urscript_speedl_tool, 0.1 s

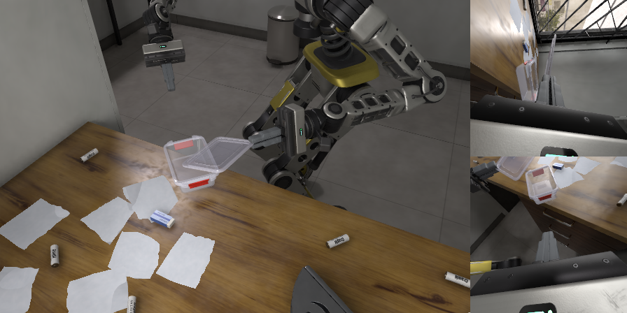R -193 541 900, 20 64 -74, -96 0 -26, 0. L 30 541 652, -90 -1 -43, -11 -96 25, 2. Camera 1007, -2 67 74, 100 3 0

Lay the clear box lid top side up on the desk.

speedl(in_tool([0.000, 0.000, 0.000, 0.00, 0.00, 0.00]), a=5) # right
rq_move(255) # right
speedl(in_tool([0.092, -0.055, -0.042, 0.07, 0.15, -0.66]), a=5) # left
rq_move(254) # left
